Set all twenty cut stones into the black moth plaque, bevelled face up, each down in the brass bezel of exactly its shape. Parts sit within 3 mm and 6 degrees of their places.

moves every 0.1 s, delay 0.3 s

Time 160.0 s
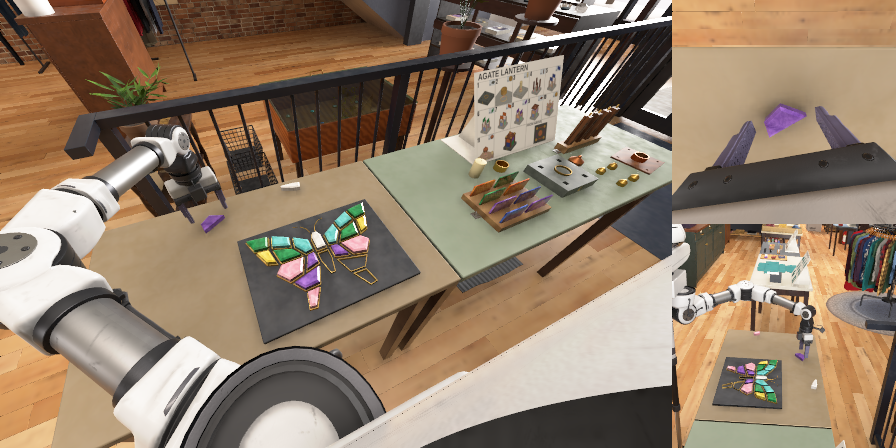C549 R408633375500600500580500560084e412563286

R502507497
R503513495
R502514497
R500511499
R500506500
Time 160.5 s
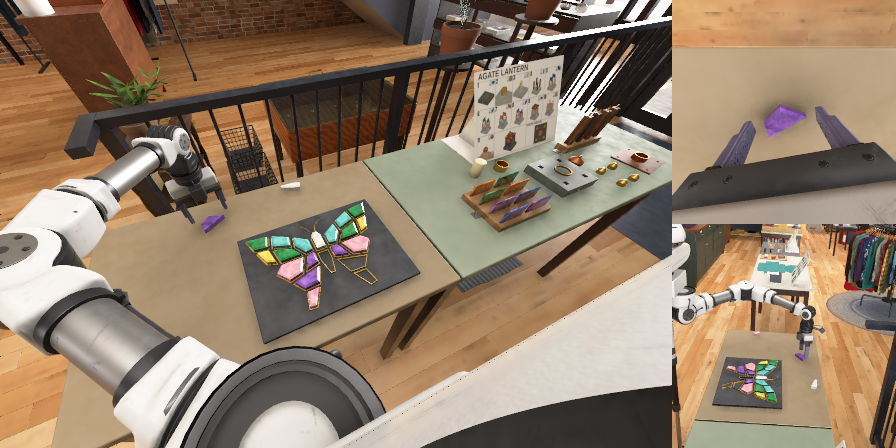C549 R408635374500600500580500560084e411564285

hold
hold
R500500500500501499469
hold
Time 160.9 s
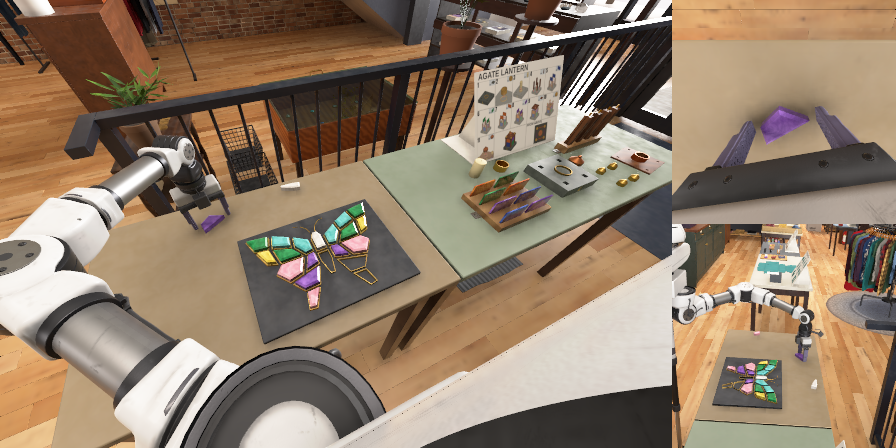C549 R408639374500600500580500561084e411565285

R500500500500500500500
hold
hold
hold
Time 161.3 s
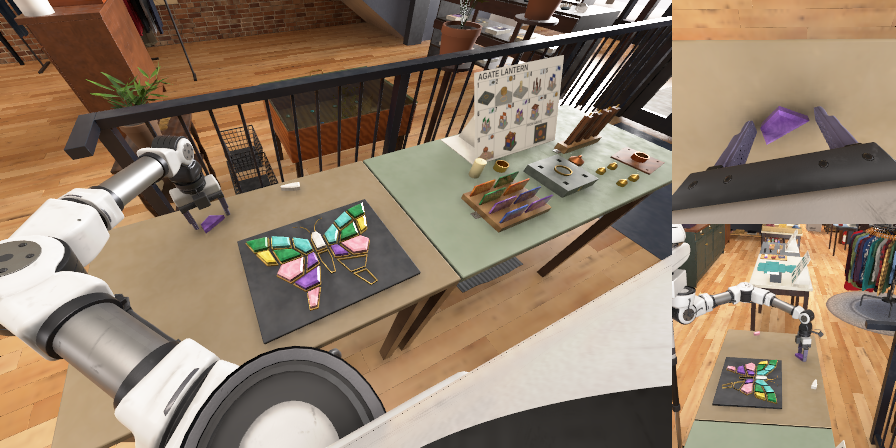C549 R408639374500600500580500560067e411565285

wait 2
R500492500
R501483500500501500500
R504477498500505500500
R511477496500512500500
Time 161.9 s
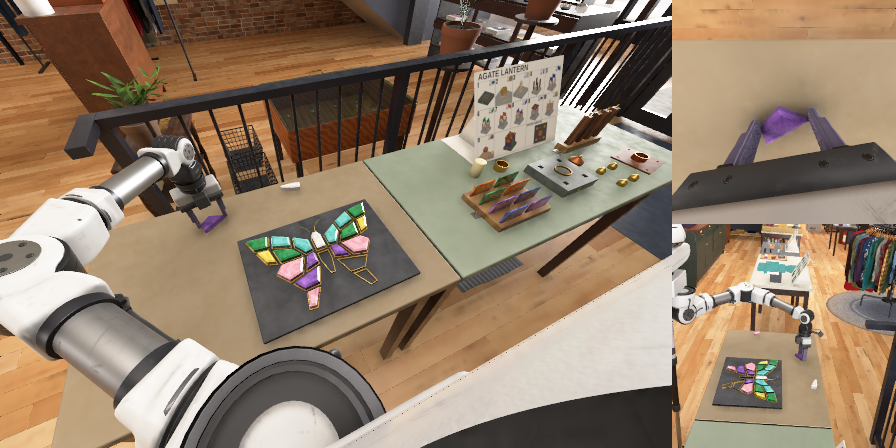C549 R409638374500600500580500560065e411565285

R522482492500524500500
R531488489500535500500
R535495486500540499500
R537499485499542499500
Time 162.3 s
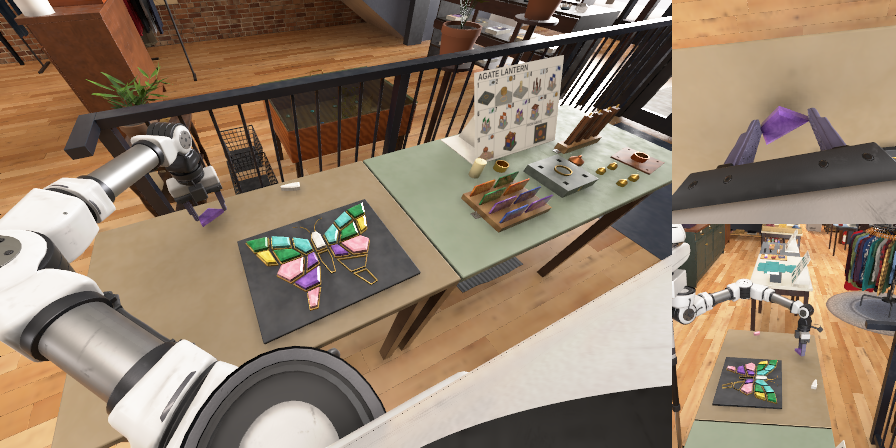C549 R413629372500600500590500544065e411560282

R538500486499543499500
R538499486500543500500
R538500486500542500500
R538500485500542499500
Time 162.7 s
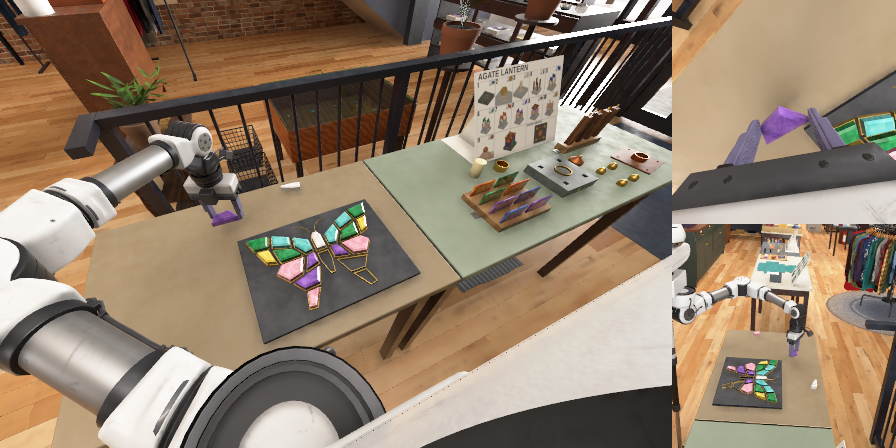C549 R429627366500600500599500483065e410559279

R538500485499543499500
R537499486500543499500
R537499486500542500500
R537500485500542500500
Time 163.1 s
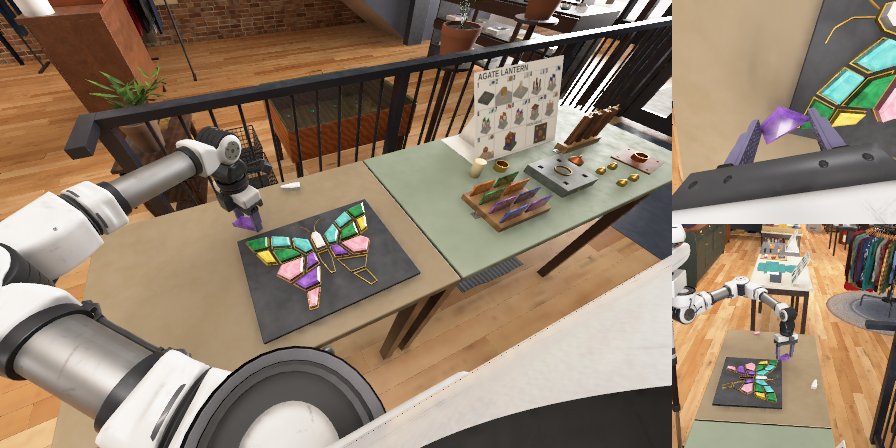C549 R445628360500600500569500428065e409559278

R538500486499543500500
R538500486499543499500e503508511
R538500486500543499500
R538500486500542499500
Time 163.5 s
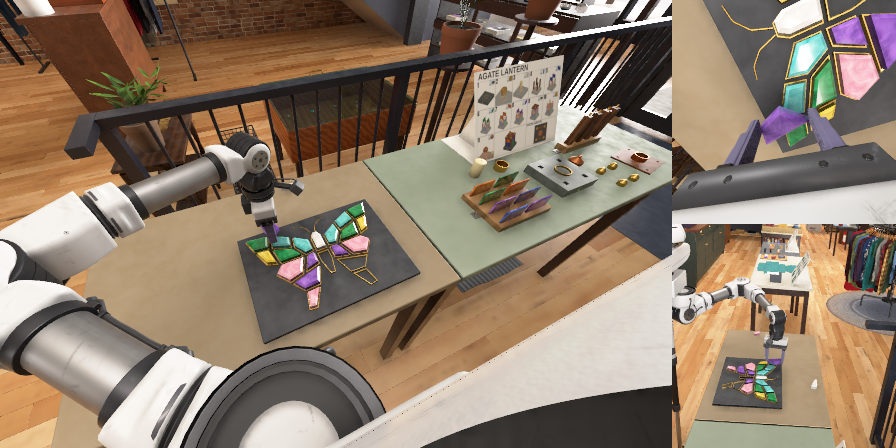C549 R461627354500600500513500401065e410560281

R538499486500542500500
R538499485500543500500
R537500485500543500500
R537500486500542500500
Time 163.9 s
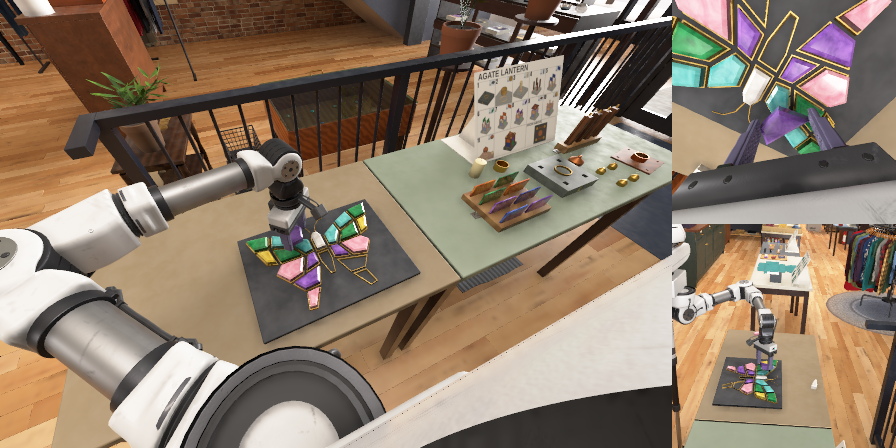C549 R478627348500600500452500412065e412562286

R538500486500542499500
R538500486499543499500
R536501486499542500500
R534502487500539500500
